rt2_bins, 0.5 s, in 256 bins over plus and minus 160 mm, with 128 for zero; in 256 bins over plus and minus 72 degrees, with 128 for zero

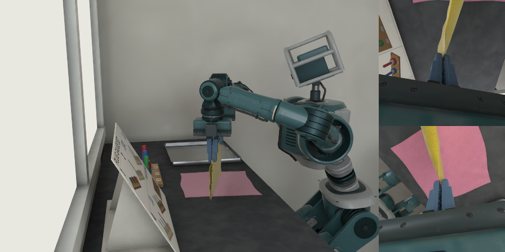R 409 158 1019, 0 5 -100, 99 -12 -1, 3. L 440 381 1019, 0 -4 -100, -99 14 0, 3. Base. Camera 475 1543 1357, 3 -98 -20, -100 -3 -1

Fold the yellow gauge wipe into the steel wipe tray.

0 147 85 127 126 122 131 242 142 86 127 127 121 131 242 128 128 128
